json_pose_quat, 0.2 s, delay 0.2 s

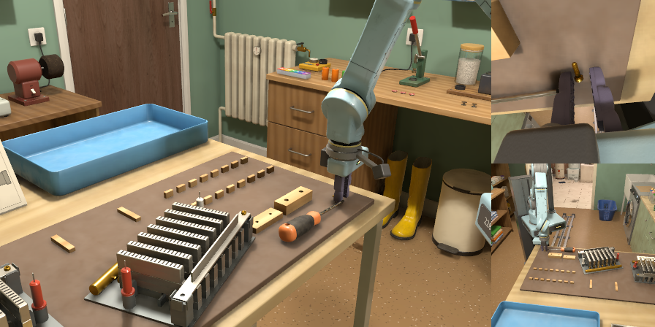R 464 -105 24, 0 0 -100, -57 -82 0, 17. Base. Camera 616 791 476, 4 -92 -40, -100 -5 1
{"arm": {"position": [0.464, -0.105, 0.024], "rotation": [0.001, 0.955, -0.297, 0.000], "gripper": 0.017}, "base": [0.000, 0.000, 0.000]}

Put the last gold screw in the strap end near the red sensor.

{"arm": {"gripper": 0.000}}
